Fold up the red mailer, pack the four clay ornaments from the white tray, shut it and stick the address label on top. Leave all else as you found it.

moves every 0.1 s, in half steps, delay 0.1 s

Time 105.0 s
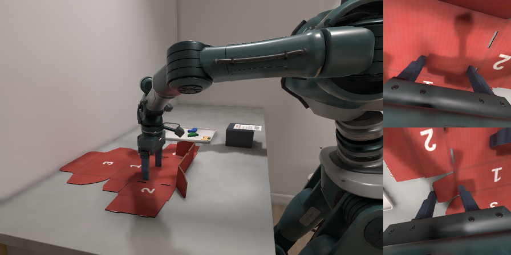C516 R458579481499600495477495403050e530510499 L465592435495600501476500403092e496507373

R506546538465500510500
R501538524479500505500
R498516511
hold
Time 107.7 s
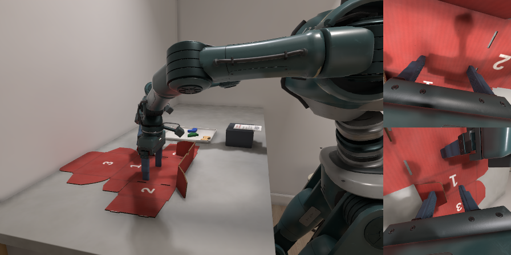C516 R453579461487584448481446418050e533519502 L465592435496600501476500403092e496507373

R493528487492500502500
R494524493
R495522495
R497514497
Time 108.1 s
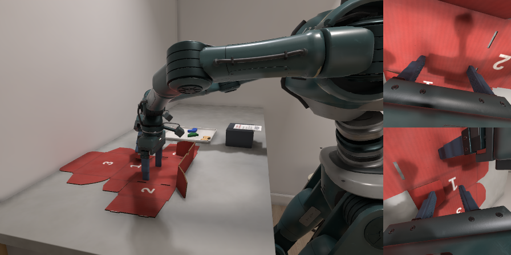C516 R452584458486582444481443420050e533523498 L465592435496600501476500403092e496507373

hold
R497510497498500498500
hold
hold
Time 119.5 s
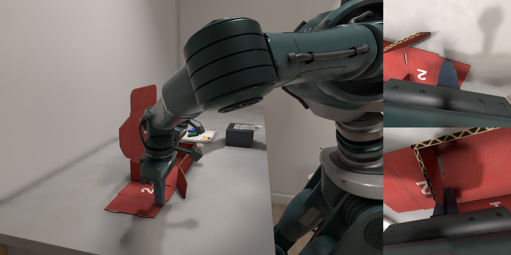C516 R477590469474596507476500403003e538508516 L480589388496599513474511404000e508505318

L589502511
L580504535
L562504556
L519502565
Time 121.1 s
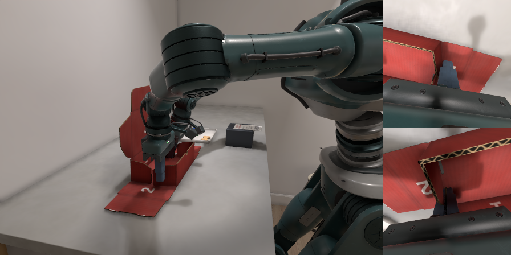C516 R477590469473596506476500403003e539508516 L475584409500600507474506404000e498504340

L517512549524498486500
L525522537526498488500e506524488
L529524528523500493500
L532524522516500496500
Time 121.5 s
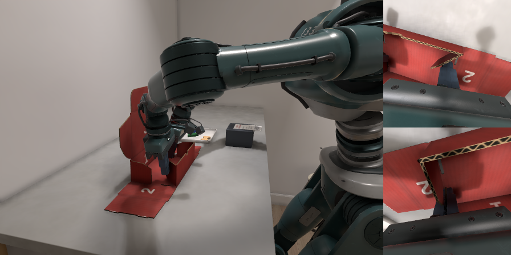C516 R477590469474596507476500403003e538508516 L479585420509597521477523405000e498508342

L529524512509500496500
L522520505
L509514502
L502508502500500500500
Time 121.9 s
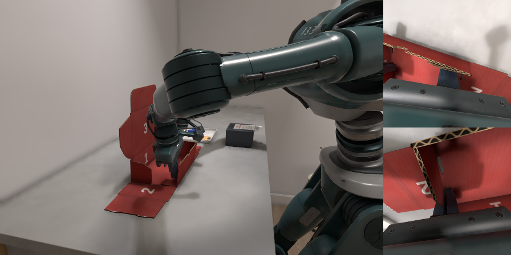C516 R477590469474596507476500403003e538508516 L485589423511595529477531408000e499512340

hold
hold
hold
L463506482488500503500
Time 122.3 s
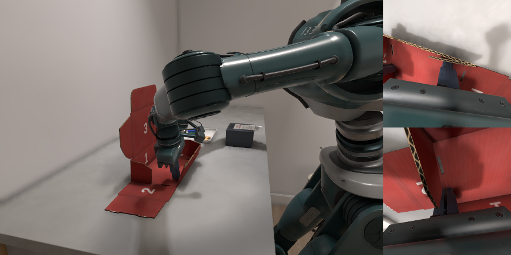C516 R477590469474596507476500403003e538508516 L486590423510595529477531408000e499512340

L434506460479500509500
L442502441481500508500
L463500426487500507540e508480463
L464498422491500504540e511482459
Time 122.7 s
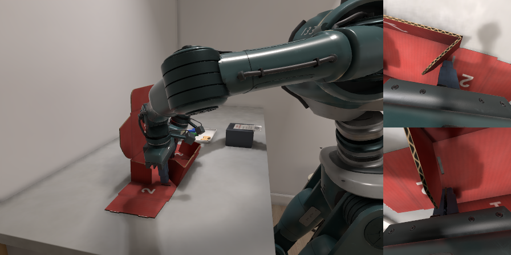C516 R477590469473596507476500403003e538508516 L477590415506598519476520405000e499510340

L457498426492500502540e511486465
L449498429492500502540
L449498429492500502532
L449498427490500502500
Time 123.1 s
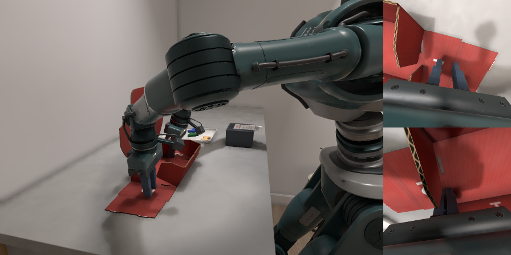C516 R477590469473596507476500403003e538508516 L468589398503599513475514404027e501507332

L455502434492500502500
L470512458494500501500
L483522481
L493524495
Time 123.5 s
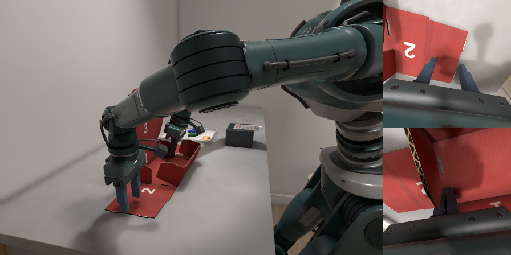C516 R477590469474596507476500403003e538508516 L460589385502600508475508404050e503507327

L496520501
L498512502
hold
hold
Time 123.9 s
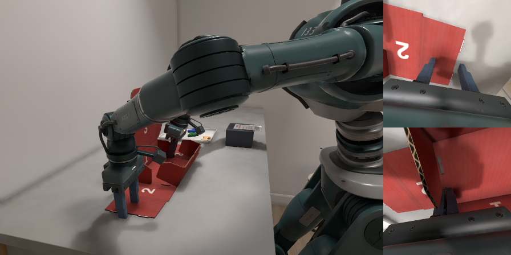C516 R477590469473596507476500403003e538508516 L459592384502600507475507403050e503508328

L519486504500500500500e507482484
L544464506498500502500e512468471
L564462512497500505500e513470468
L584478516495500503500
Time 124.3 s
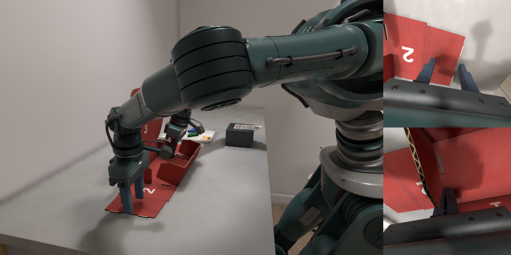C516 R477590469474596507476500403003e538508516 L464588384500600506475506403050e504505325

L590486517495500503500
L588486519495500505500
L582488529497498503500
L574490539496498501500
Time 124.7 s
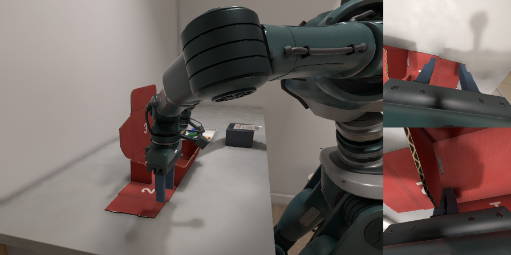C516 R477590469474596507476500403003e538508516 L484583388496600503475502403050e506502320

L558492559498500500500e475498545
L537496572e468498560
L503498559
L474500541
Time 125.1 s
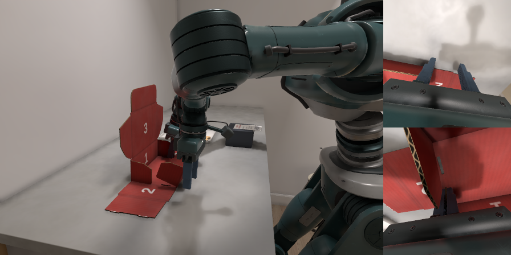C516 R477590469474596507476500403003e538508516 L496581398494600501475500403050e502501329

L462502523
L462504513
L469504509
L477504507
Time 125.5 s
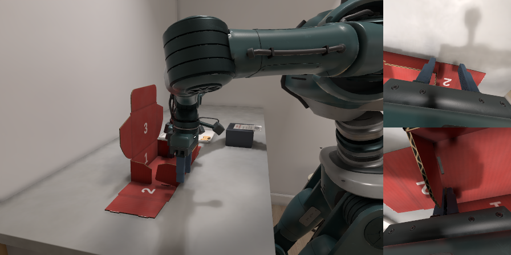C516 R477590469473596507476500403003e538508516 L491580406495600501475500403050e499502335

L486504503
hold
L507502496
L522500489
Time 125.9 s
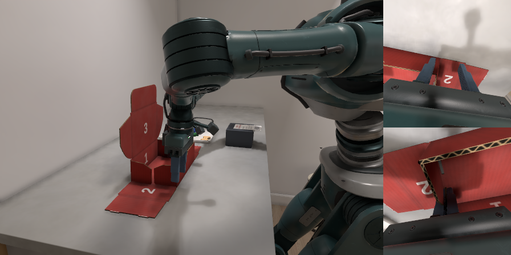C516 R477590469473596507476500403003e538508516 L488581406495600501475500403050e499502336

L526502472
L524502460
L514502472
hold
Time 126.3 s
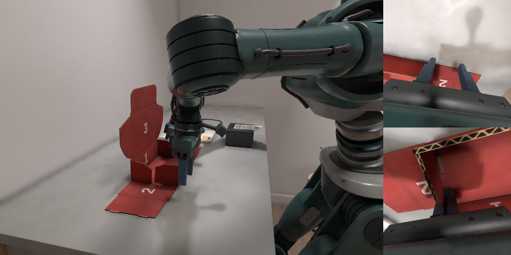C516 R477590469473596507476500403003e538508516 L493581402495600501475500403050e501502330

hold
hold
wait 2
L494504501
L494506501e497494507
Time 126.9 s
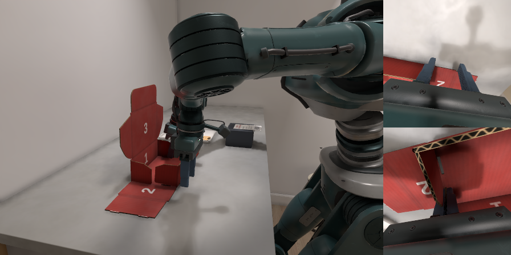C516 R477590469473596507476500403003e538508516 L495580400495600501475500403050e502502329

hold
hold
hold
L472506474
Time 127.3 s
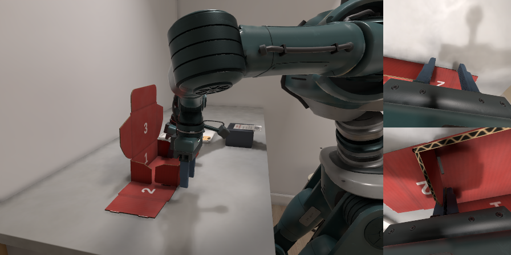C516 R477590469473596507476500403003e538508516 L494581400495600501475500403050e502501329

L445512447
L432518445502500498500
L427518459503500495500
L418518473505500495500
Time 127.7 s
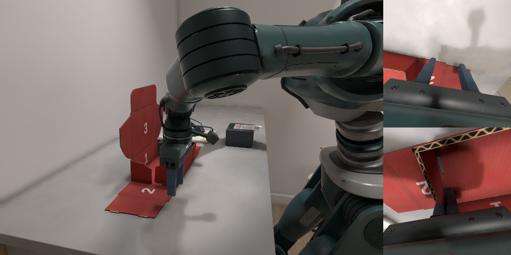C516 R477590469474596507476500403003e538508516 L487582392495600502475500403050e505502323

L414520482505500495500
L413520487505500495500
L419520487505500495500e487510525
L442524490503500495500
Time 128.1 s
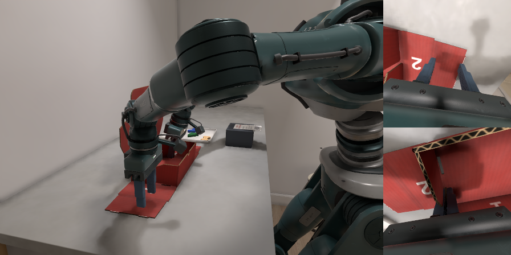C516 R477590469473596507476500403003e538508516 L467587386500600506475505403050e504505324

L468530493
L485528499
L494520501
L498512502
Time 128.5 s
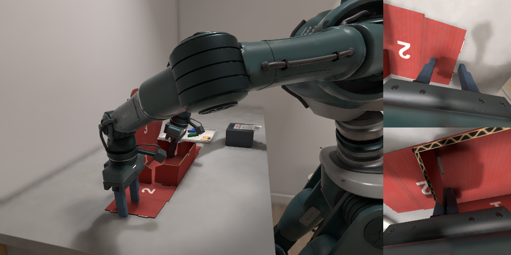C516 R477590469473596507476500403003e538508516 L459592384502600507476507403050e502507328

hold
hold
L501508512
L503506522
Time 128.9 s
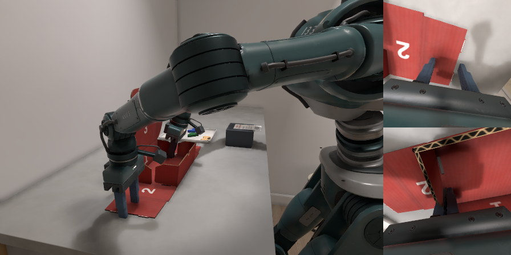C516 R477590469473596506476500403003e538508516 L459592384501600507476507403050e502507329

L505504523
L504504516
L503500512
L503494512
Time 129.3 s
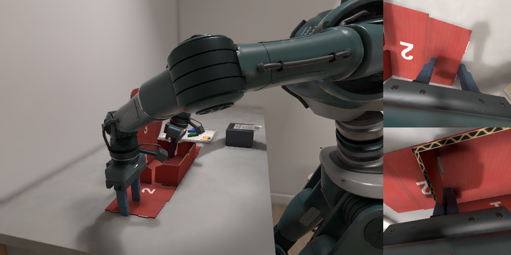C516 R477590469474596507476500403003e538508516 L460592386501600506476506403051e502508330

L501488512
L501484512502502500500
L501478514500502500500
L502476518498500500500
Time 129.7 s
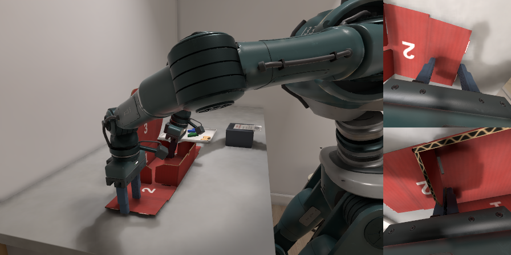C516 R477590469474596507477500403003e538508516 L460590386501600505475506403051e502507330

L503474522498500500500
L504476526
L504476528500500498500
L505478532498502498500e490482521
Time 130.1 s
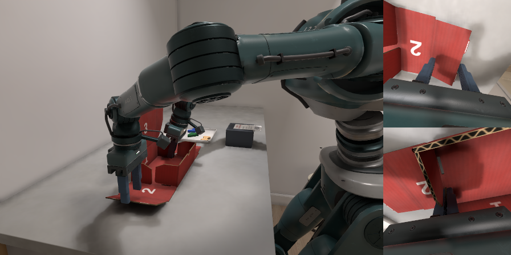C516 R477590469474596507477500403003e538508516 L460584388500600502476502403051e501504330

L505482534498502500500
L504486528502502500460
L495494487518502496460
L483504444531500493460
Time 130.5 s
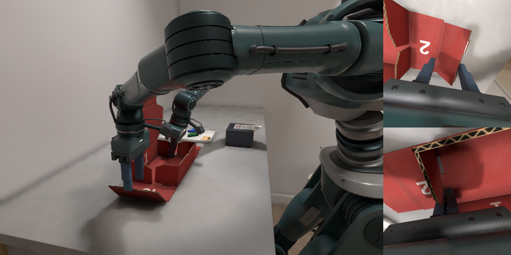C516 R477590469474596507477500403003e538508516 L461578392500600499476499403048e500500334

L478518429535500490462
L481530441533500491500
L486540456531500491500
L488544464527500492500
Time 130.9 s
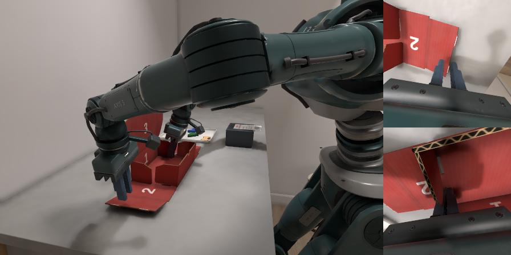C516 R477590469473596506477500403003e539508516 L458581380506597523476523406011e507505320

L491528479516500496500
L495510495
hold
hold
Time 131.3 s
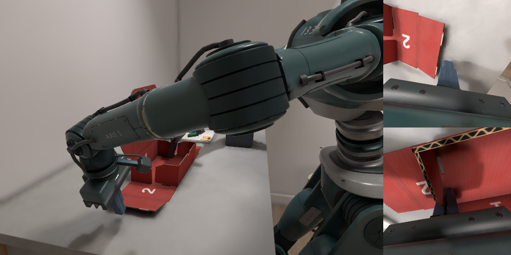C516 R477590469474596507477500403003e538508516 L457587374508593535477536410000e510510316

L501520512503500497500
L505532521511500495500
L507522529514500497500
L506496536516500496500e498502502
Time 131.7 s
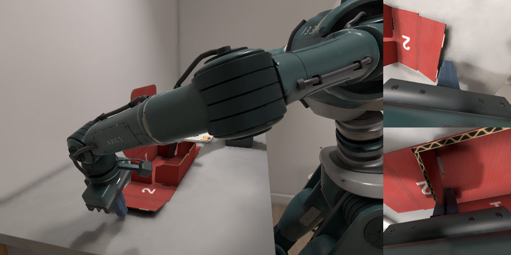C516 R477590469473596506477500403003e538508516 L458590377510592539477540411000e510512317

L510456543515500495500
L510422553515500495540
L513424559509502496540
L512442553504500499540
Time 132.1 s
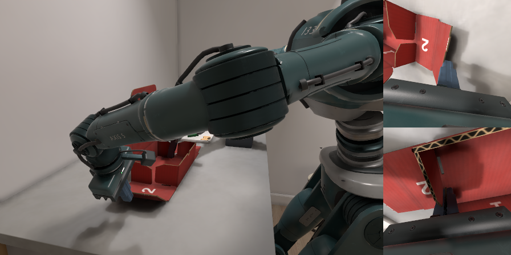C516 R477590469474596507476500403003e538508516 L460581385512586549479550416002e510510317

L514458560500500500540
L515472568500500498540e481484525
L517492576500502498540e475490536
L516506572500502498533
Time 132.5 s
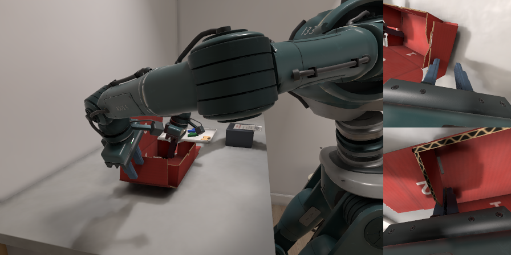C516 R477590469474596507477500403003e538508516 L463571396512586550479551417033e507507319

L510508545
L502508516500500500500
hold
L498504500
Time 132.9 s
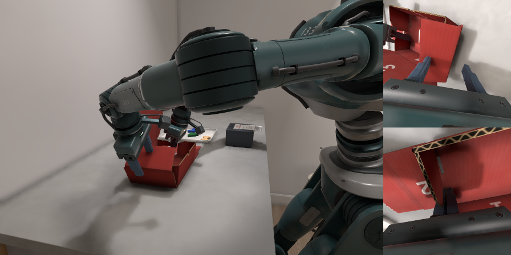C516 R477590469474596507477500403003e538508516 L466571408512586550479552417071e504507324

L499506504500500498495
L505512530498500498500
L511520557494500501500
L512522561490500502500
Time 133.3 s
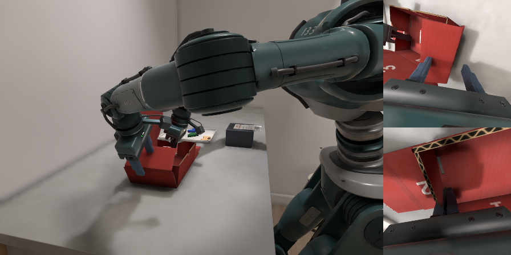C516 R477590469474596507477500403003e538508516 L466572410512586550479552417066e504507326

L509520549486500503481
L505520530479502505500
L501522514473500508491e482478547
L497526507475500516500e486474538
